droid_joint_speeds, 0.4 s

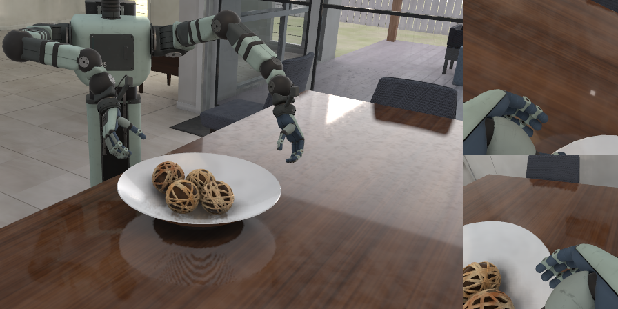R joints 97 14 82 82 52 27 31, 632 49 168, 28 72 -63, 78 -56 -30, 63, tips 13 -3 104, 17 74 105, 4 72 105, -11 71 102. L joints 118 27 -15 59 -17 -22 96, 680 463 151, 68 -50 -54, -5 -76 64, 39, tips 13 -13 104, 17 -65 105, 3 -66 105, -11 -66 102. Torso joints 675. Camera 1929 -2 669, -90 22 -37, 22 97 5

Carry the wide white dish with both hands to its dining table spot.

[-0.15, 0.19, 0.18, -0.06, 0.01, -0.23, 0.37, 0.46, 0.000, 0.023, 0.000, 0.000, -0.010, 0.000, 0.000, -0.005, 0.000, 0.000, -0.004, 0.000, -0.05, 0.03, 0.01, -0.01, -0.01, 0.04, -0.02, 0.51, 0.000, 0.000, 0.000, 0.000, 0.000, 0.000, 0.000, 0.000, 0.000, 0.000, 0.000, 0.000, 0.000]
